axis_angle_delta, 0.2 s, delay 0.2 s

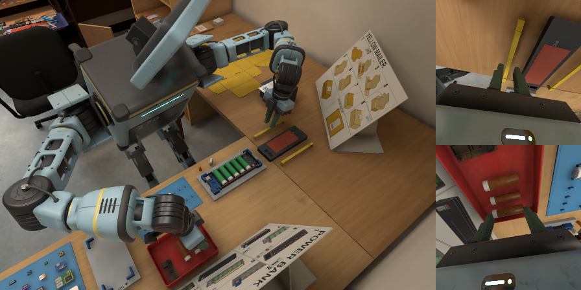R 572 -164 55, 2 25 -97, -100 9 0, 64. L 395 323 53, -3 -25 -97, 100 -9 -1, 22. Base. Camera 852 -282 802, -51 39 -77, 64 77 -4

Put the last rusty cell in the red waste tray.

right position: 0.0 0.2 -1.7; gripper: 5.7
